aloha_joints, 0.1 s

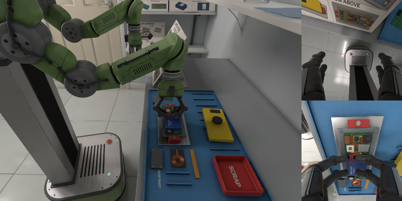R joints 0 -10 39 83 105 151 125, 450 -250 46, -4 -21 -98, 98 -21 0, 16, tips 19 -16 131, 18 16 131, -18 16 130, -18 -15 130. L joints -15 -44 81 80 111 158 -144, 372 122 125, 0 0 -100, 0 -100 0, 126, tips 18 74 147, 18 -74 147, -18 -74 147, -18 74 147. Torso joints 662. Base. Camera 288 -692 465, 16 79 -59, 98 -20 0
[-0.254, -0.775, 1.412, 1.393, 1.945, 2.753, -2.513, 1.00, 0.018, 0.074, 0.147, 0.018, -0.074, 0.147, -0.018, -0.074, 0.147, -0.018, 0.074, 0.147, 0.002, -0.179, 0.688, 1.443, 1.827, 2.627, 2.178, 0.13, 0.019, -0.016, 0.131, 0.018, 0.016, 0.131, -0.018, 0.016, 0.130, -0.018, -0.015, 0.130, 0.662, 0.000, 0.000, 0.000]

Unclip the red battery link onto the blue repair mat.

[-0.254, -0.776, 1.412, 1.394, 1.945, 2.753, -2.513, 1.00, 0.018, 0.074, 0.147, 0.018, -0.074, 0.147, -0.018, -0.074, 0.147, -0.018, 0.074, 0.147, 0.004, -0.173, 0.663, 1.454, 1.847, 2.605, 2.198, 0.13, 0.019, -0.016, 0.131, 0.018, 0.017, 0.131, -0.018, 0.015, 0.130, -0.018, -0.015, 0.130, 0.662, 0.000, 0.000, 0.000]
